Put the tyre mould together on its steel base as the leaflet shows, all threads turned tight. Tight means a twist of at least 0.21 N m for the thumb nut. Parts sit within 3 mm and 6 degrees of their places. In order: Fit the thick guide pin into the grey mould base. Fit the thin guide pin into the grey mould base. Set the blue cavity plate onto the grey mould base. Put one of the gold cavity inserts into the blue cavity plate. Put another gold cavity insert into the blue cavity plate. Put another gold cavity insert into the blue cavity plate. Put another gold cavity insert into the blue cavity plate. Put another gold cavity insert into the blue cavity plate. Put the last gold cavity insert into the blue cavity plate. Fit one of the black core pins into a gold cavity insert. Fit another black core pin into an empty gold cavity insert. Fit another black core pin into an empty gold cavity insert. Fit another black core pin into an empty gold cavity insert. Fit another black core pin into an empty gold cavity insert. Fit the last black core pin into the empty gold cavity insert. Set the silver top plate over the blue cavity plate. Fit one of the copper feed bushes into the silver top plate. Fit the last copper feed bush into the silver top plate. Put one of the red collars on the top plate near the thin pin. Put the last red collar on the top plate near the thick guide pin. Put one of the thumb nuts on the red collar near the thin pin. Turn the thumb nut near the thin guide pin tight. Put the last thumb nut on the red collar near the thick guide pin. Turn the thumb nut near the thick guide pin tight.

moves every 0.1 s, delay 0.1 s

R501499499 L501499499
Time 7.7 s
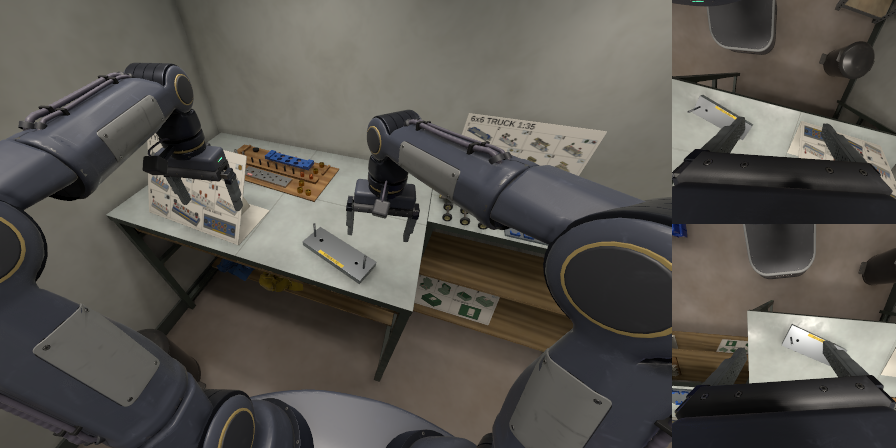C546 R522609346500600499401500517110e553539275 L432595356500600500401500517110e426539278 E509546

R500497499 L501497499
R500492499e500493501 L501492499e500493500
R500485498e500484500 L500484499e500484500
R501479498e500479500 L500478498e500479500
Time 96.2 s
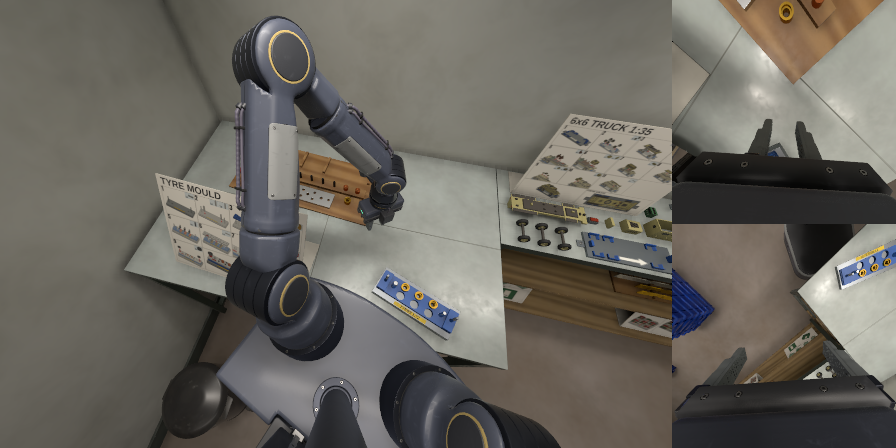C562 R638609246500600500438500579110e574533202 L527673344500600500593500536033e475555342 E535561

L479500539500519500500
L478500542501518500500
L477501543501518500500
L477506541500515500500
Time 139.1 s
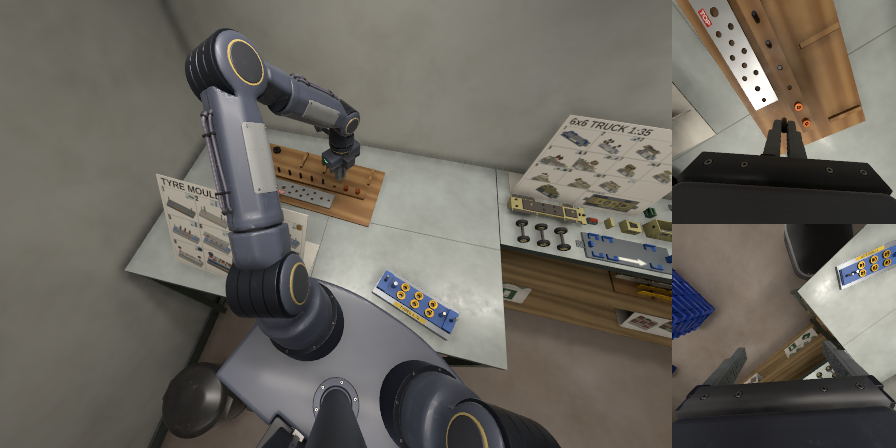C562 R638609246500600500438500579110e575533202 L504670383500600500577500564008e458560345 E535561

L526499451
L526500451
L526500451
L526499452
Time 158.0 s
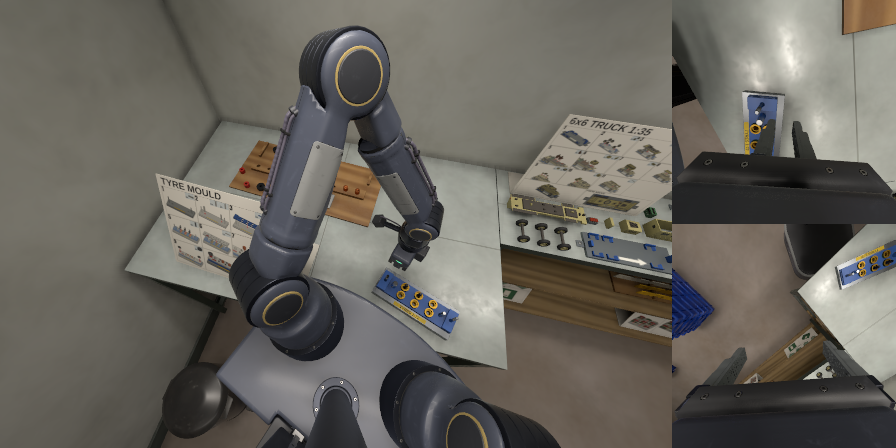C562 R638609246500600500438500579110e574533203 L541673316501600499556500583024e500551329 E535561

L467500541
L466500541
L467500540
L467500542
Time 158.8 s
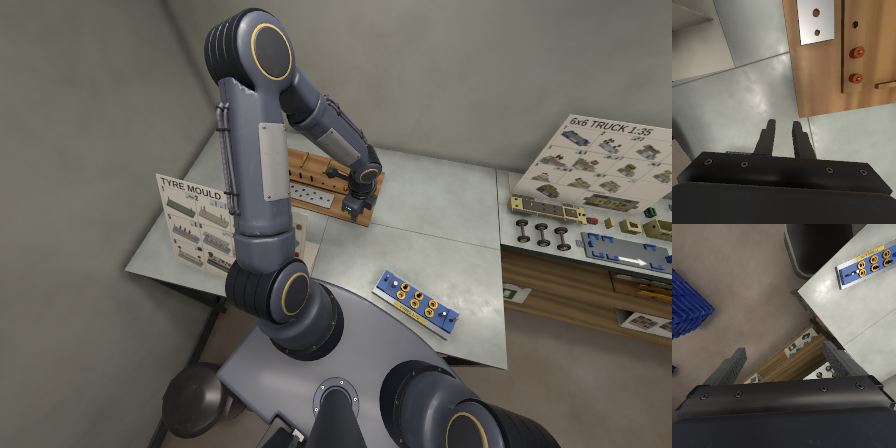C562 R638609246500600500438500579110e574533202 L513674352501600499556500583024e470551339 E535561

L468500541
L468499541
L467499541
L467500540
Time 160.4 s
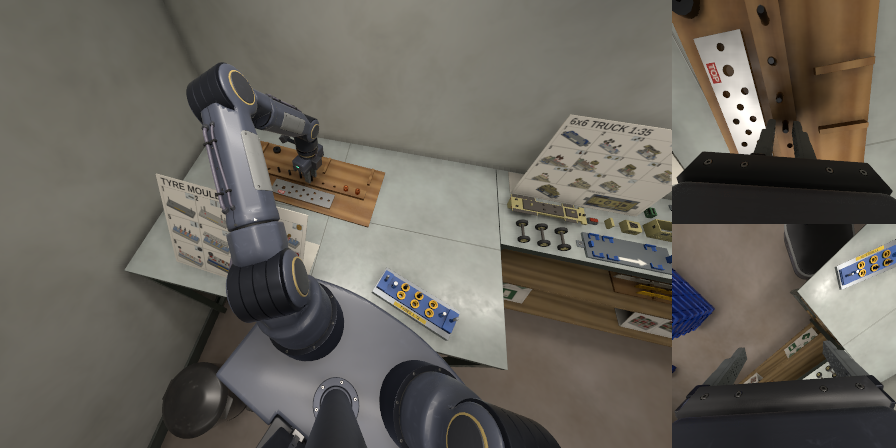C562 R638609246500600500438500579110e575533202 L476693401501600500556500583024e448577354 E535561

hold
hold
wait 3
L501499499
hold
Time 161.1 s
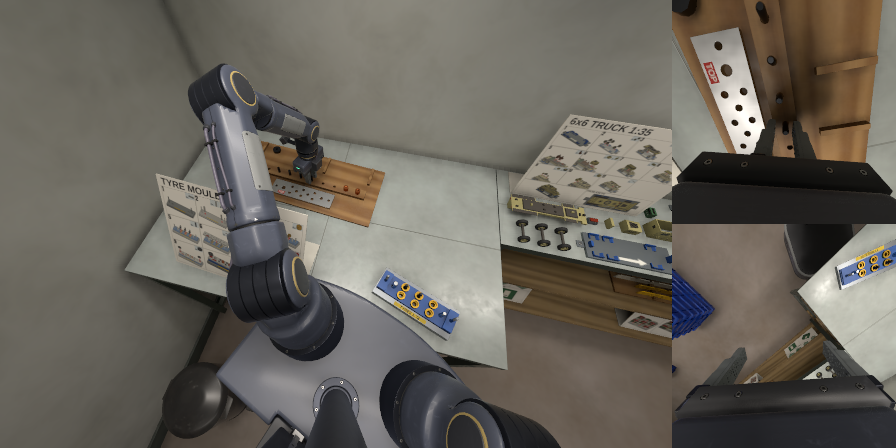C562 R638609246500600500438500579110e575533202 L476693401501600500556500583024e448578354 E535561

hold
L499499499500500500476
hold
L500499499
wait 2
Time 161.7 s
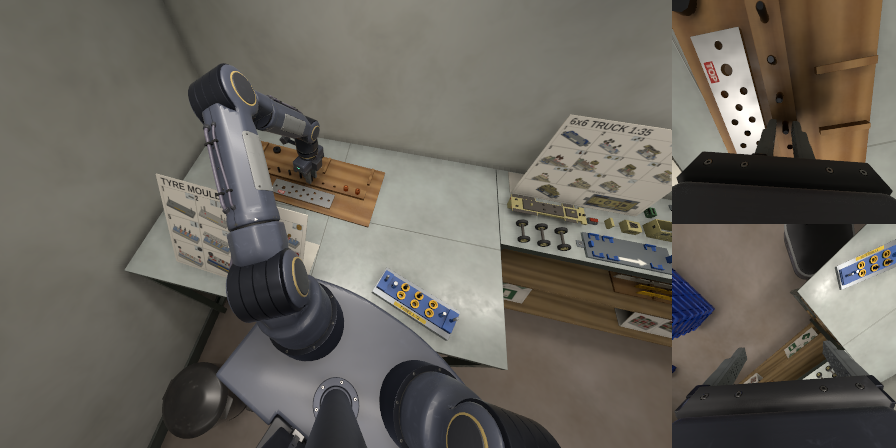C562 R638609246500600500438500579110e575533202 L476693401501600500556500583014e448578354 E535561

hold
hold
hold
L499492498
L499482498
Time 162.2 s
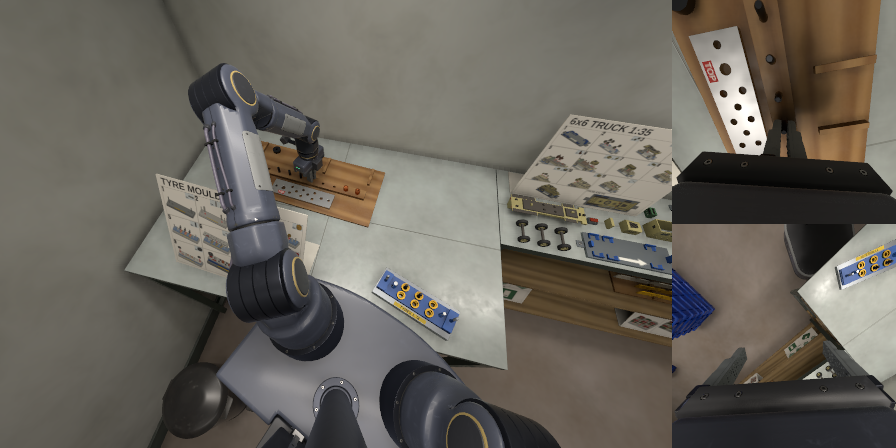C562 R638609246500600500438500579110e575533202 L477693401501600500556499583008e448578354 E535561

L501467496
L505456492
L513456484
L521463475
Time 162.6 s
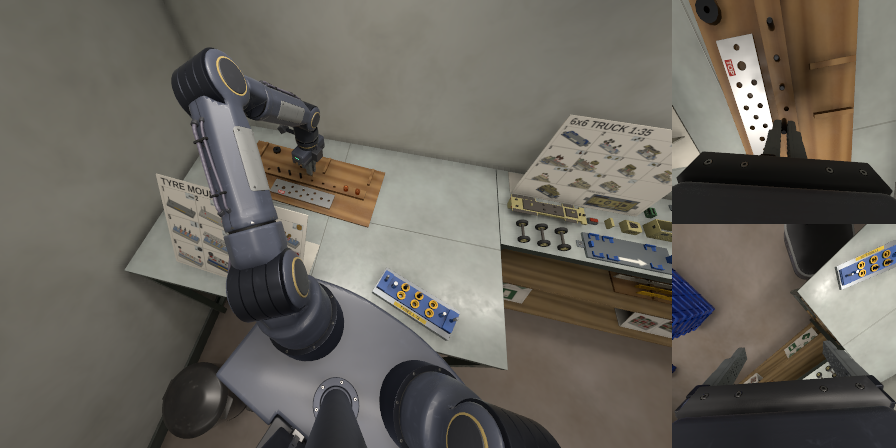C562 R638609246500600500438500579110e575533202 L478678398500600500556499583008e448569349 E535561

L528476466
L531488459
L533496457
L534499456
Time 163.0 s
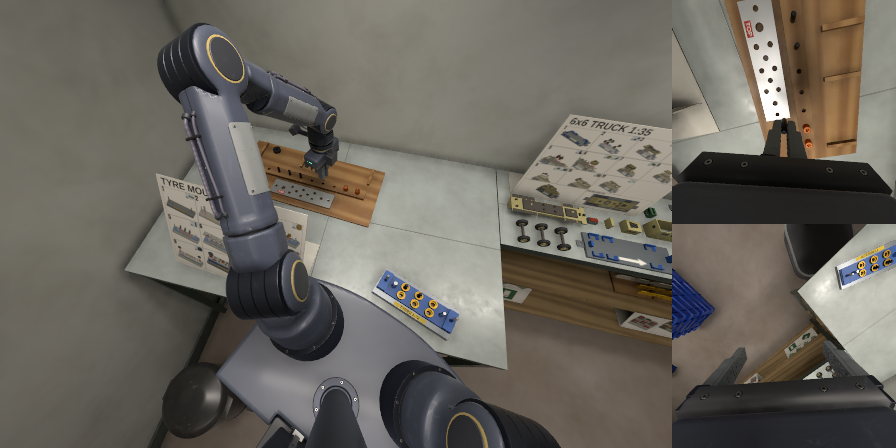C562 R638609246500600500438500579110e575533202 L490670383500600500556500583008e451557342 E535561

L535500455
L535499456
L535499456
L535499456e522495498
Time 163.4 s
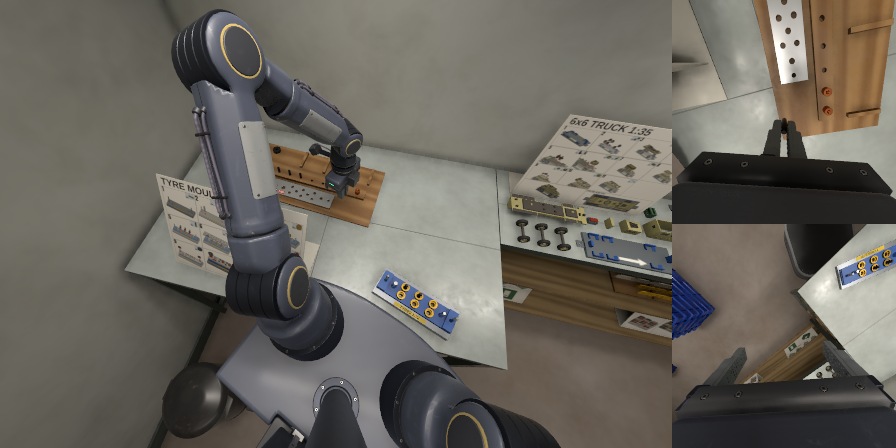C562 R638609246500600500438500579110e575533202 L506670364500600500556500583008e460552339 E535561

L535499456e524497498
L534499456e528497497
L533499457e530498496
L535499456500500500500
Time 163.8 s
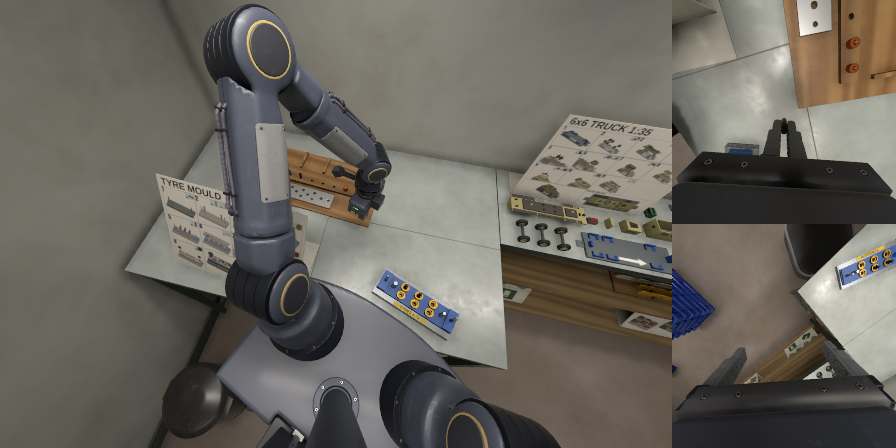C562 R638609246500600500438500579110e574533202 L521669345500600500556500583008e471550337 E535561

L535500456
L534500458
L534499457
L534499456
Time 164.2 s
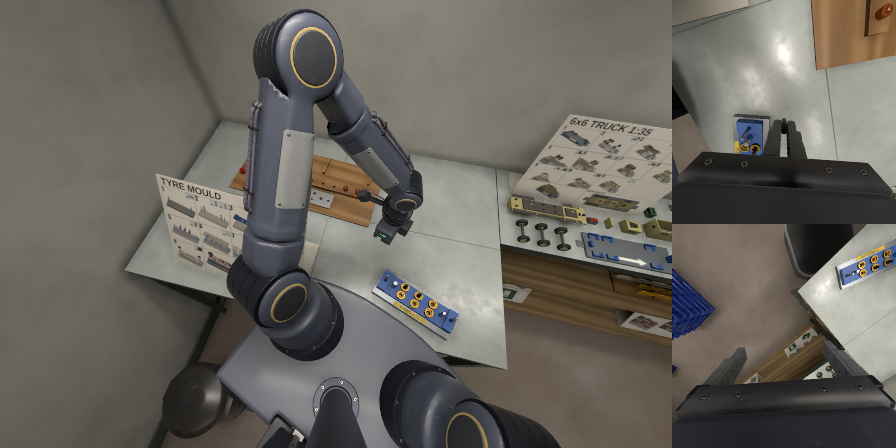C562 R638609246500600500438500579110e574533203 L536670326500600500556500583008e486549334 E535561

L534499457
L534500456
L534500456
L533501457
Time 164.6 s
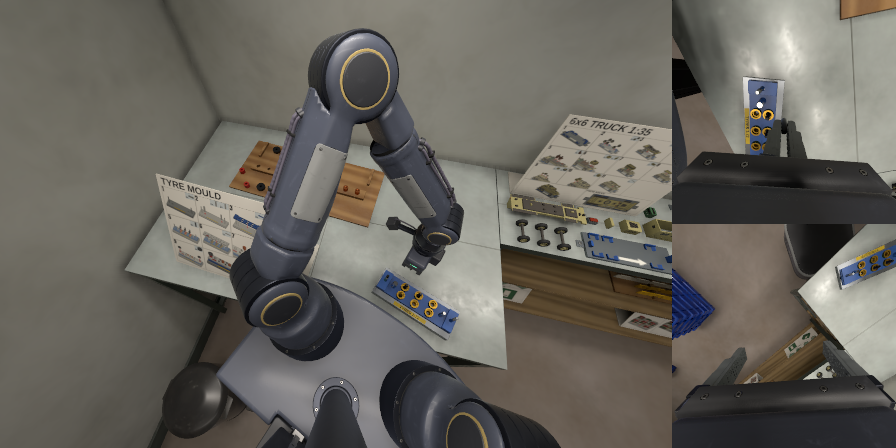C562 R638609246500600500438500579110e574533203 L551670307500600500556500583008e503551327 E535561

L533506458
L529513463
L521525472
L513533482
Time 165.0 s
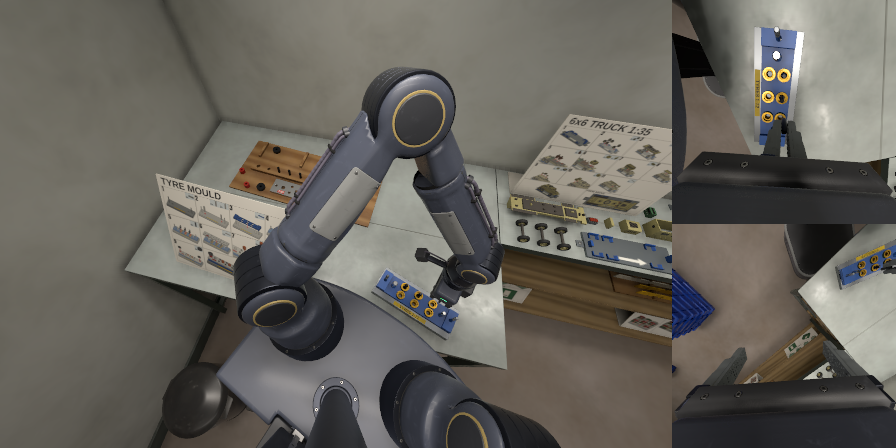C562 R638609246500600500438500579110e574533203 L565674290500600500556500583008e519555318 E535561

L506530492
L501520498e512514499
L498510500
hold
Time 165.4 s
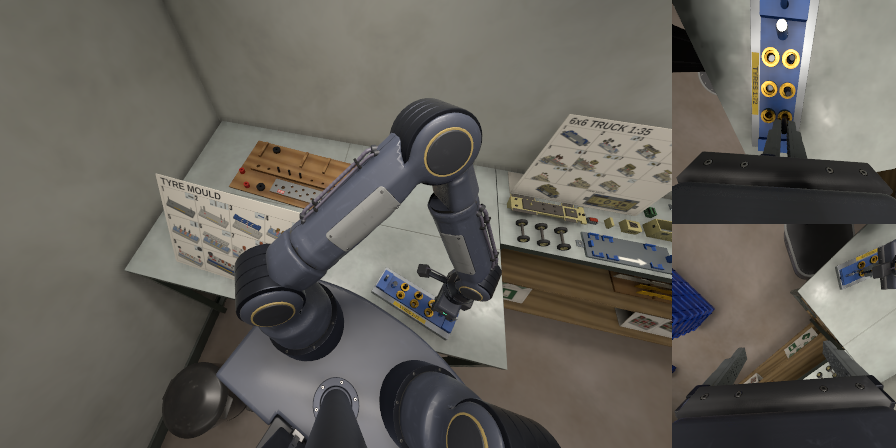C562 R637609246500600500438500579110e574533203 L567685287500600500556500583008e529563314 E535561

hold
L499500500
hold
hold
hold
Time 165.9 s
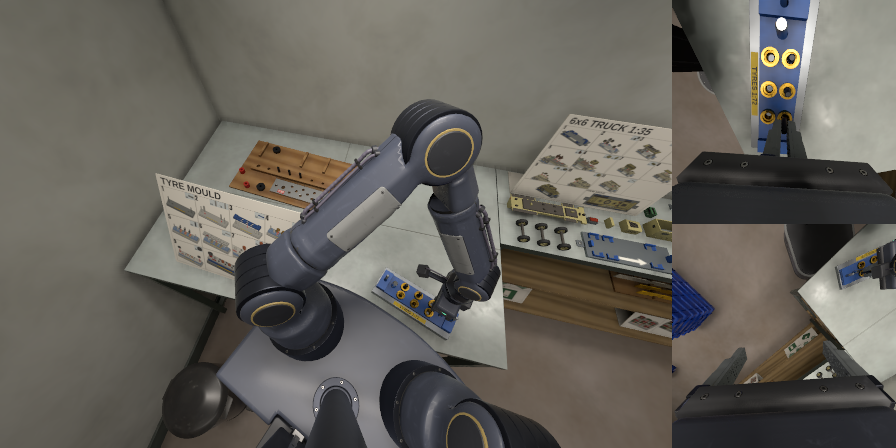C562 R637609246500600500438500579110e574533203 L567686287500600500556500583008e530564314 E535561

hold
hold
L498499500
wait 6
L498501501
L498503501
L498504501
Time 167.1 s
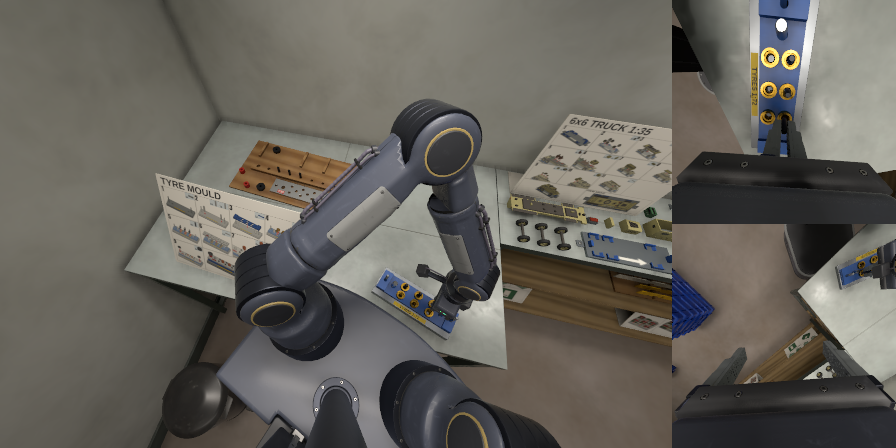C562 R637609246500600500438500579110e574533203 L567686287500600500556500583008e529564314 E535561

hold
L499502500
hold
L499502500
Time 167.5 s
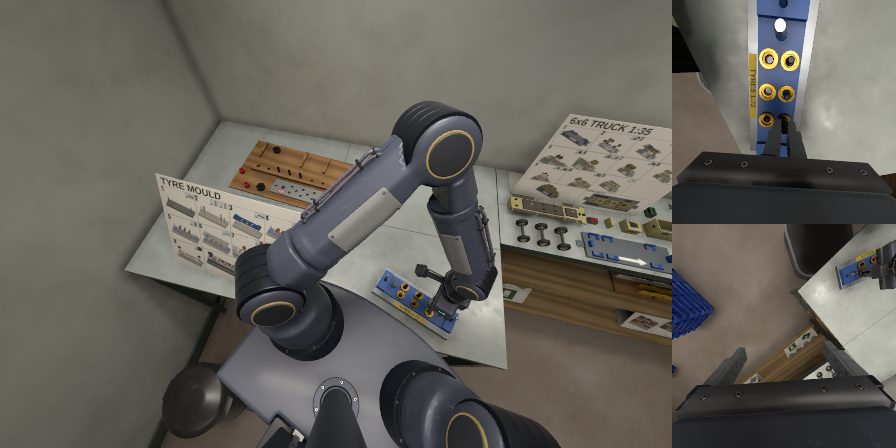C562 R637609246500600500438500579110e574533203 L567687288500600500556500583008e530565314 E535561

L499503500
L499503500
L498503500
L498504500
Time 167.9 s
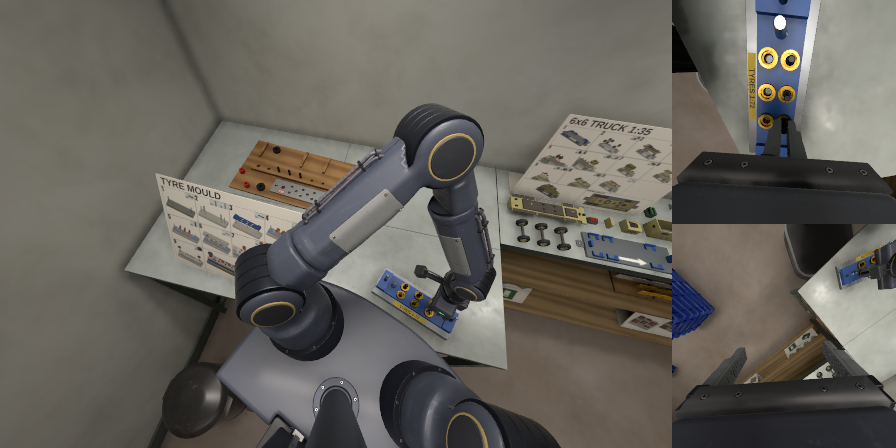C562 R637609246500600500438500579110e574533203 L567689288500600500556500583008e531566314 E535561

L498504500
L499503500
hold
hold
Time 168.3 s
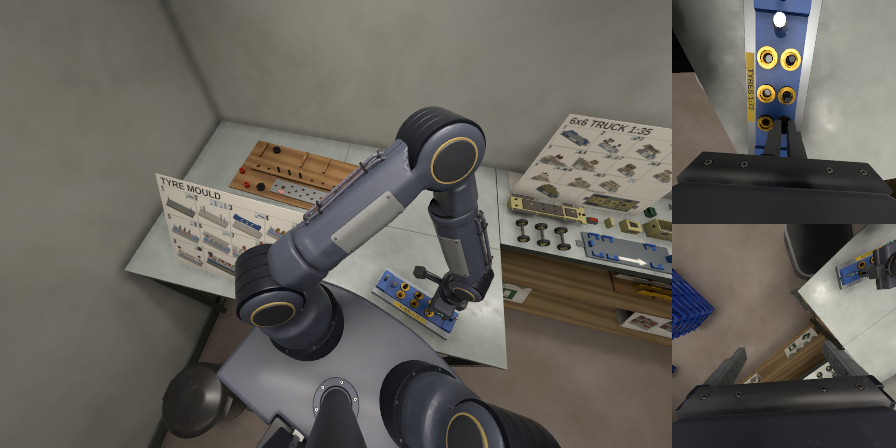C562 R637609246500600500438500579110e574533203 L567690288500600500556500583008e532567314 E535561

L499499500
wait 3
L499500500500500500510
L499500500500500500507
hold
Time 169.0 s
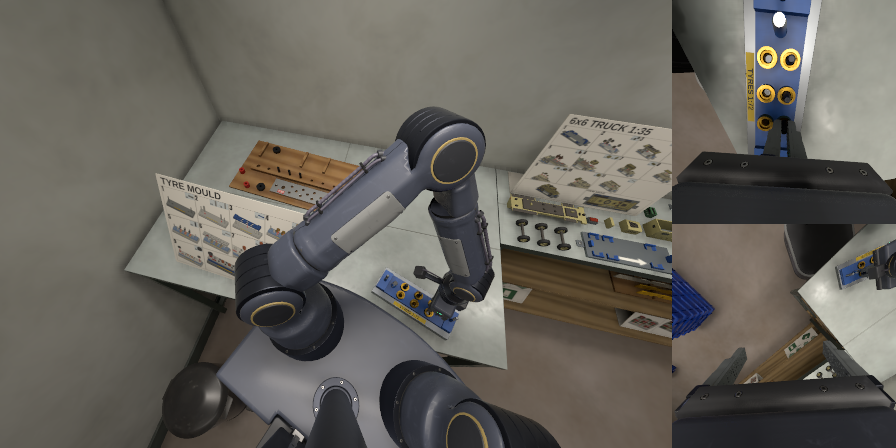C562 R637609246500600500438500579110e574533203 L567690288500600500556500583008e532567314 E535561

hold
hold
hold
L499497499
L498492499
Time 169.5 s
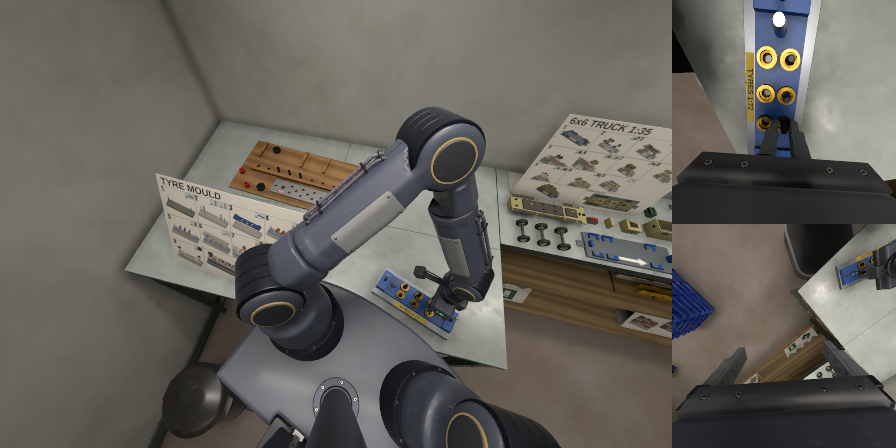C562 R637609246500600500438500579110e574533203 L567690288500600500556500583015e532567314 E535561

L498487500
L499486500
L499487500
hold
